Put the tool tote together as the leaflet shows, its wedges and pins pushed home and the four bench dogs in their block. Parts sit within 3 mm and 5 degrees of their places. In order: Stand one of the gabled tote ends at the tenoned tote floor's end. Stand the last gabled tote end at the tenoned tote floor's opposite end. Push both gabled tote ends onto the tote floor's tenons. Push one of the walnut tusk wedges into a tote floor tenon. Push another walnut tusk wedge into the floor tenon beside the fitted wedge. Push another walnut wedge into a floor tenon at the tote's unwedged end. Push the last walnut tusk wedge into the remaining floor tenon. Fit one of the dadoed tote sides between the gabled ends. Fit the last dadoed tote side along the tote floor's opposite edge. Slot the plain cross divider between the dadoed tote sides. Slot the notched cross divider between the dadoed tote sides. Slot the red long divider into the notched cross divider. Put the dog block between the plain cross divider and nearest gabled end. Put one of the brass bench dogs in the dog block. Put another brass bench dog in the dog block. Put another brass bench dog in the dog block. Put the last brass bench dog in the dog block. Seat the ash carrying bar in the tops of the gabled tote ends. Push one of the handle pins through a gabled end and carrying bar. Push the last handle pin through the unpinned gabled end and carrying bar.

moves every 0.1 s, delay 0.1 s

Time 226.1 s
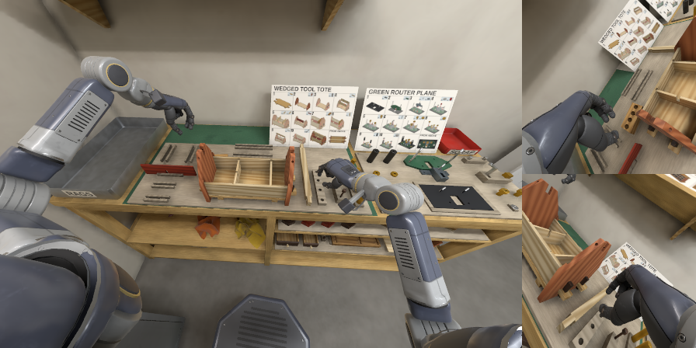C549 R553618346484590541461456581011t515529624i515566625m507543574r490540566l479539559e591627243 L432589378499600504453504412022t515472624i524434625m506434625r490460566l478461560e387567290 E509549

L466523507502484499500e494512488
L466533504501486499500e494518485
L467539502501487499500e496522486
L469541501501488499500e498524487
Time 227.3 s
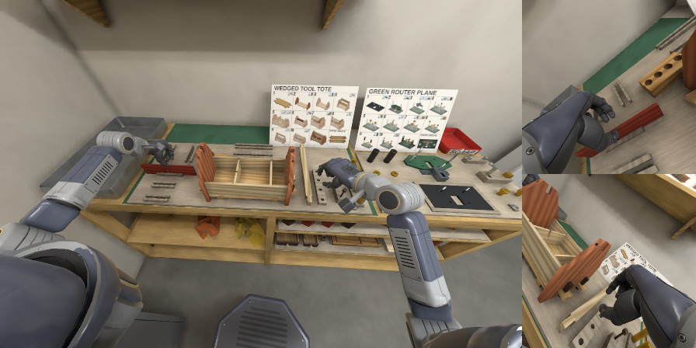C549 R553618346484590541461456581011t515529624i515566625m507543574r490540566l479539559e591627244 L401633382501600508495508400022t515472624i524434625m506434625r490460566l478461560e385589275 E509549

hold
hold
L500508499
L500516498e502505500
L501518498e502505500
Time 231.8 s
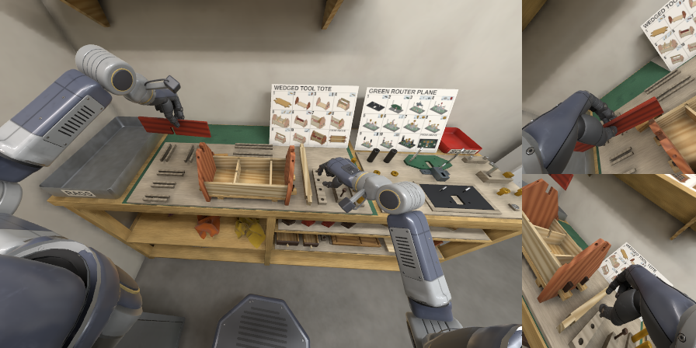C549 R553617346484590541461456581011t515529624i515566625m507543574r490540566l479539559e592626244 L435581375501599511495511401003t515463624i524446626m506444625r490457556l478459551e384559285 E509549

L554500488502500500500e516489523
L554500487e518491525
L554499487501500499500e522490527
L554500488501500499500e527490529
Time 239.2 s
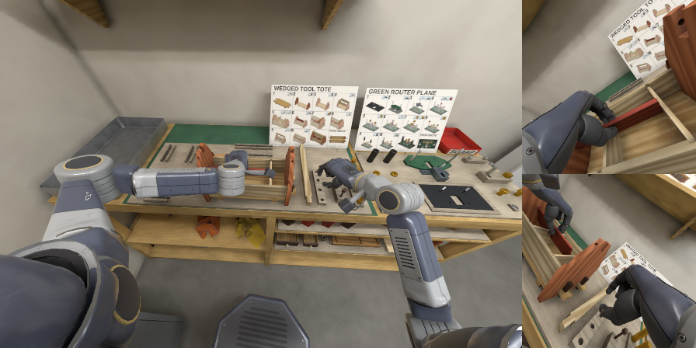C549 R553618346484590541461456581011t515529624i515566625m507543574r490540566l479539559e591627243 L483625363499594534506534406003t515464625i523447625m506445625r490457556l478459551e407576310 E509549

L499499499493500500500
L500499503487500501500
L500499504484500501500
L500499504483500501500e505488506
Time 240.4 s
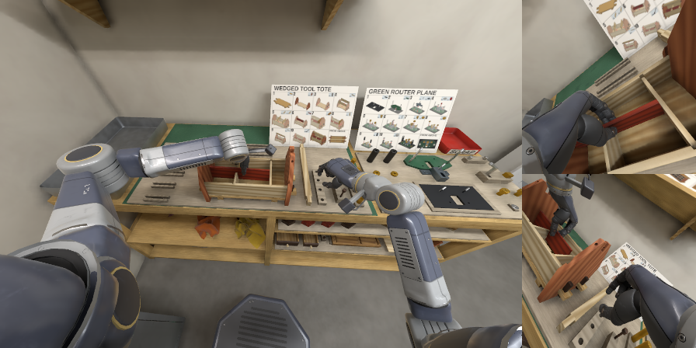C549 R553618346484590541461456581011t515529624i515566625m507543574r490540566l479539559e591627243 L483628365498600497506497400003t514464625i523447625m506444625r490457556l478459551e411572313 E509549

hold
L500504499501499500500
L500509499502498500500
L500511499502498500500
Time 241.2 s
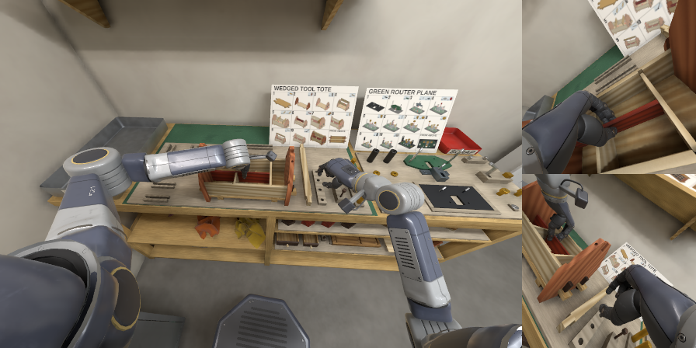C549 R553618346484590541461456581011t515529624i515566625m507543574r490540566l479539559e591627243 L483633365498600500509500400003t514464625i523447625m506444625r490457556l478459551e412574313 E509549

hold
Lt503484495i498509497
L500500499t501493498i499504499m500502499
Lt500501500i500499500m500499500
Lt500502500i500498500m500498500
Lt500503500i500497500m500497500
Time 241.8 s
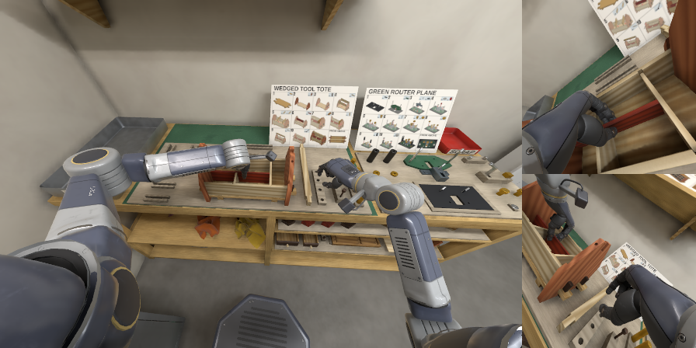C549 R553618346484590541461456581011t515529624i515566625m507543574r490540566l479539559e591627243 L483633365498600500509500400005t514465625i524447626m506444625r490457556l478459551e412574313 E509549

Lt500504500i500496500m500496500
Lt501507500i500490500m500493500r500502504l500501503
Lt501505500m500494500r500501504
Lt501502500r500502507l501502506
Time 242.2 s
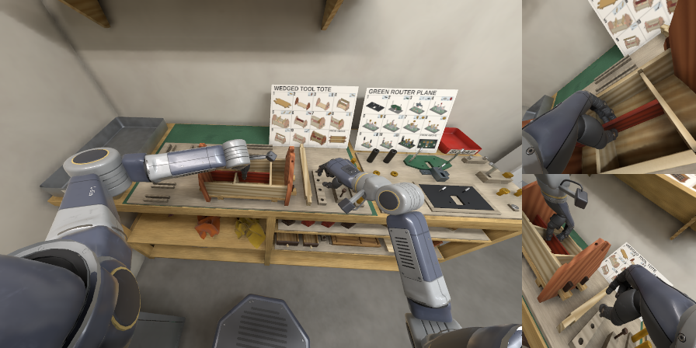C549 R553618346484590541461456581011t515529624i515566625m507543574r490540566l479539559e591627243 L483633365498600500509500400014t514470625i524441625m506439625r490458556l478459551e412574313 E509549

Ll501501504
Li500499500r500500504l501500502
L499492499r500500502l500500502
L499482499r500500502
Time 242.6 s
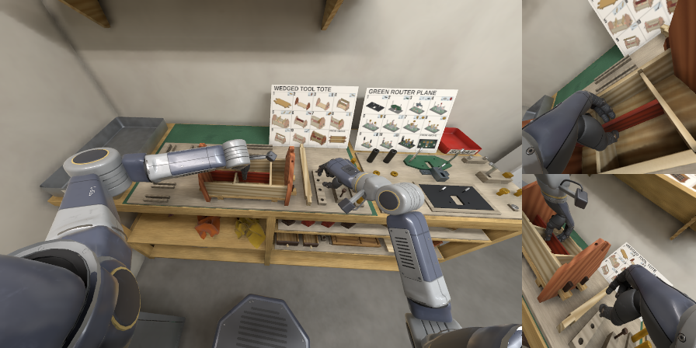C549 R553618346484590541461456581011t515529624i515566625m507543574r490540566l479539559e591627243 L483633365498600500509500400021t515472625i524435625m506435625r490459563l478461557e412574313 E509549

L500473499
L500468499r500500502l501500502e499483502
L500471499e500484502
L500478499e502489502
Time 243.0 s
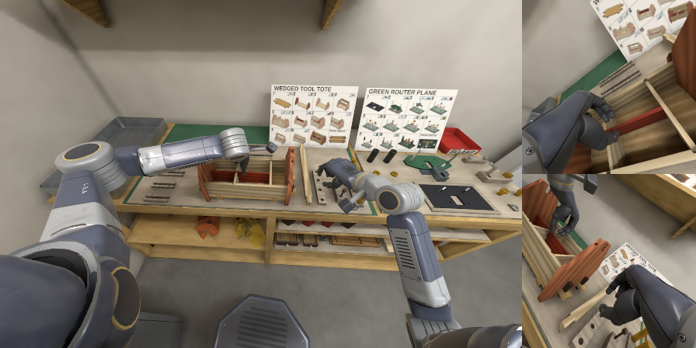C549 R553618346484590541461456581011t515529624i515566625m507543574r490540566l479539559e591627243 L483622365498600500509500400022t515472625i524435625m506435625r490459565l478461558e411569313 E509549

L500488499e501495501
Le502498501
L500499499
hold
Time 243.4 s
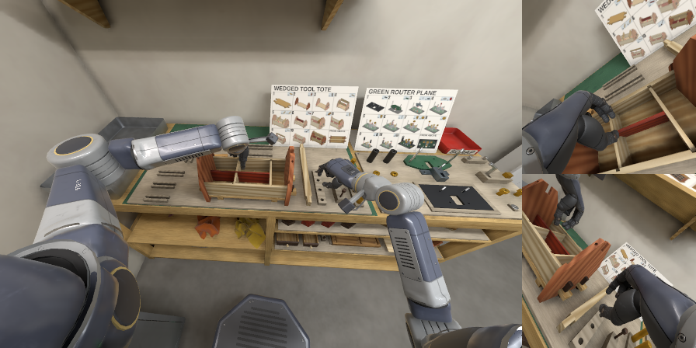C549 R553618346484590541461456581011t515529624i515566625m507543574r490540566l479539559e591627243 L483617365498600500509500400022t515472625i524435625m506435625r490459566l479461560e411566314 E509549

hold
B506500494
B518500481
B530499469
B535498464
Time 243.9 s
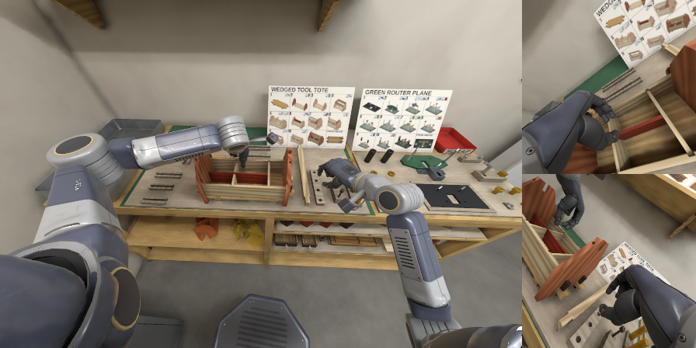C549 R554617347484590541461456581011t515529624i515566625m507543574r490540566l479539559e592627246 L483616366498600501509501400022t515472625i524435625m506435625r490459566l479461560e412567316 E509549

B531498468
B520499479
hold
hold
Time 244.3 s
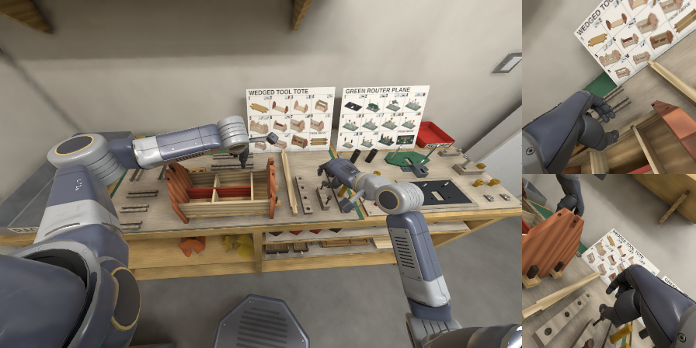C549 R553619345484590540461457581011t515529624i515566625m507543574r490540566l479539559e590626240 L483618364497600499509499400022t515472625i524435625m506435625r490459566l479461560e410566311 E509549

hold
hold
hold
hold
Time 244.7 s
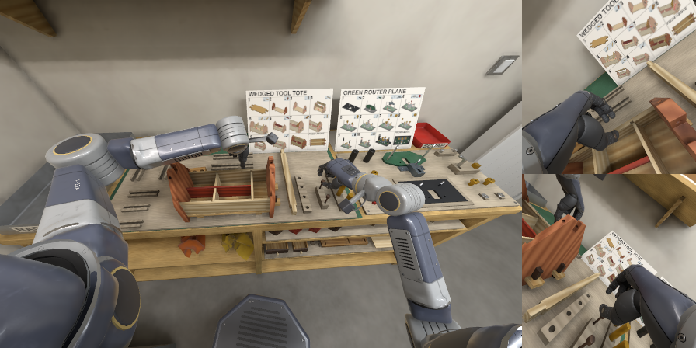C549 R553617347484590541461456581011t515529624i515566625m507543574r490540566l479539559e591627245 L483616365498600501509501400022t515472625i524435625m506435625r490459566l479461560e412566315 E509549

hold
hold
hold
hold
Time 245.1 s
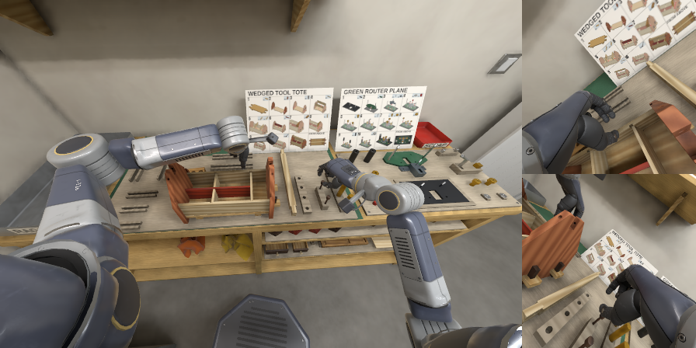C549 R553618346484590541461456581011t515529624i515566625m507543574r490540566l479539559e591627243 L483617365498600500509500400022t515472625i524435625m506435625r490459566l479461560e411566313 E509549

Lt500501500i500498500
Lt499508501i499489502m499507494
Lt499522502i497475502m499518479
Lt500534499i494467499m500521463
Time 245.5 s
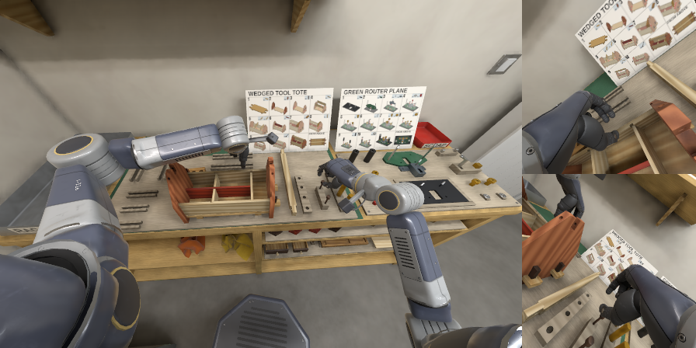C549 R553618346484590541461456581011t515529624i515566625m507543574r490540566l479539559e591627243 L483617365498600500509500400024t515473625i524431626m506437624r490459566l479461560e411566314 E509549

Lt501532497i495471496m499512459
Li496483496m500503473
Li496493498m501501490
Lt500503499m501500495
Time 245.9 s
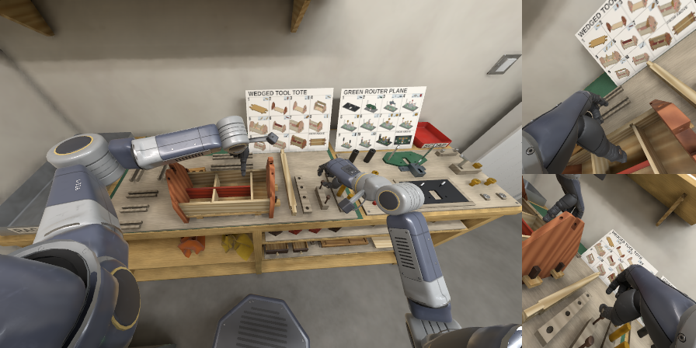C549 R553618346484590541461456581011t515529624i515566625m507543574r490540566l479539559e591627243 L483616365498600500509500400068t515509624i518396624m505456579r490459566l479461560e411566314 E509549

Li498500500
Lt500496501i500505502
L496498500500503500500t500486501i500512502
L490496502500508499500t500484501
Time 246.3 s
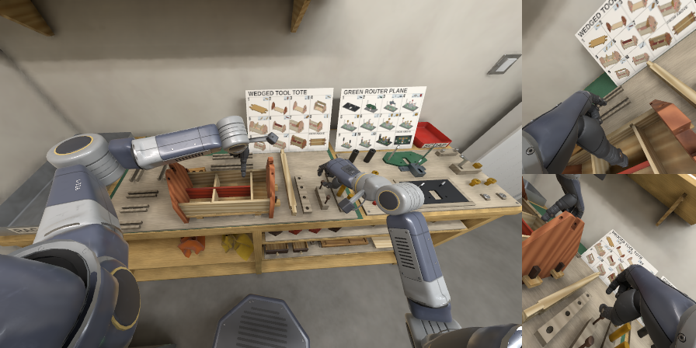C549 R553618346484590541461456581011t515529624i515566625m507543574r490540566l479539559e591627243 L483617365498600500509500400070t515511623i515395624m506456574r490459566l479461560e411566314 E509549

L484495505500512499500t500487500i500512500
L480494507500516499500t500488500i500510500
L478493507500518498500t500485500i500511500
L477492507500518498500t500485500i500511500e478501480
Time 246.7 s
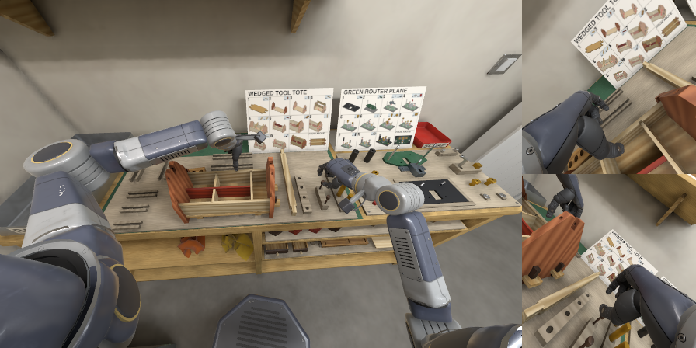C549 R553618346484590541461456581011t515529624i515566625m507543574r490540566l479539559e591627243 L477615367499600500491500400045t515494624i515411626m506456574r490459566l479461560e403567308 E509549

L477492508500517499500t500488500i500511500e480499481
L478492508500517499500t500491500i500511500
L478493507500518499500t500492500i500512500
L478493508500518499500t500492500i500512500
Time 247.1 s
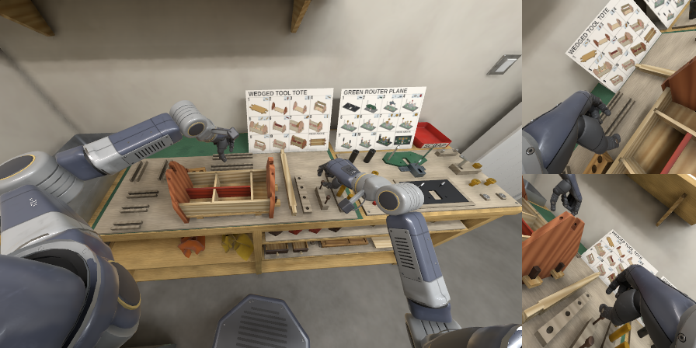C549 R553618346484590541461456581011t515529624i515566625m507543574r490540566l479539559e591627243 L467612371501600500466500406022t515478624i515425626m506456574r490459566l479461560e394567300 E509549

L478492508500518498500t500498499i500505499
L478493507500518498500t500501500i500502500
L477495506500518499500t500500499i500503500
L476498506500518499500t501493499i501509498m500500499r500500498l500500499e501506500
